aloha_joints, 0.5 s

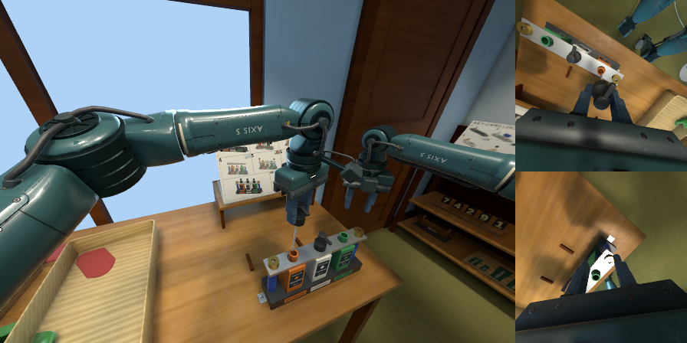R joints 103 57 -98 87 -84 94 54, 501 -354 216, 0 -1 -100, -42 -91 1, 44. L joints 110 -9 -90 70 -70 92 110, 408 -131 285, 0 -2 -100, -51 86 -1, 32. Torso joints 388. Base. Camera 120 -10 546, 88 -9 -46, -11 -99 0
[1.924, -0.150, -1.579, 1.226, -1.217, 1.613, 1.919, 0.29, 1.796, 1.003, -1.702, 1.518, -1.467, 1.640, 0.939, 0.40, 0.388, 0.000, 0.000, 0.000]

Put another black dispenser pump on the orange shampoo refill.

[1.808, -0.148, -1.678, 1.288, -1.302, 1.486, 1.964, 0.00, 1.796, 1.003, -1.702, 1.519, -1.467, 1.640, 0.939, 0.40, 0.388, 0.000, 0.000, 0.000]
